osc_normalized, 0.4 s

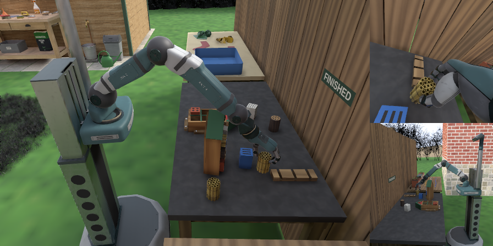R 706 -228 933, 13 17 -98, 79 -61 0, 46, tips 15 15 124, 22 77 126, 4 75 125. Base. Camera 334 -942 1599, 6 83 -55, 100 -9 -3

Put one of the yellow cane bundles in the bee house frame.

[0.192, 0.583, 0.234, -0.005, -0.001, 0.250, 0.35, 0.000, 0.000, 0.000, 0.000, 0.000, 0.000, 0.000, 0.000, 0.000, 0.000, 0.000, 0.000]
